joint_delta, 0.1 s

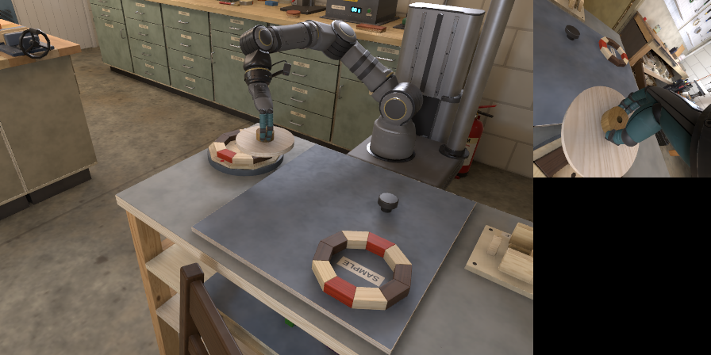R joints -94 -53 -92 81 -24 70 -53, 482 -173 119, 0 0 -100, 71 70 0, 36, tips 12 15 104, 19 63 105, 4 63 105. Torso joints 428. Base. Camera 1136 350 535, -66 -52 -55, -63 78 1

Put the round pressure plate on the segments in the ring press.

R523466488417491580426485t502525493i499481495m500491498 B500500500
